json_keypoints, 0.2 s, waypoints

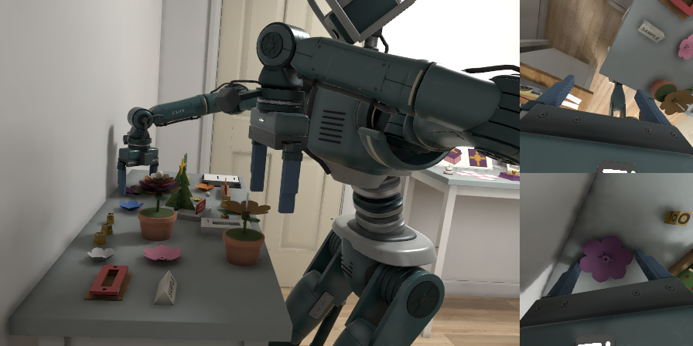R 484 -450 21, -1 -1 -100, -82 -58 1, 98. L 339 305 207, 0 1 -100, 4 -100 -1, 109. Base. Camera 564 918 367, -31 -93 -20, -95 30 9
{"right": {"points": [484.7, -449.0, 140.7, 532.5, -416.1, 20.1, 435.7, -484.3, 21.3]}, "left": {"points": [339.2, 303.7, 327.3, 341.3, 239.9, 206.8, 336.0, 369.2, 207.7]}, "base": [0.0, 0.0, 0.000]}

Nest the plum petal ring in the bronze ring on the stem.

{"right": {"points": [484.6, -449.1, 141.6, 530.9, -417.3, 21.1, 437.3, -483.2, 22.2]}, "base": [-0.1, 0.0, 0.000]}
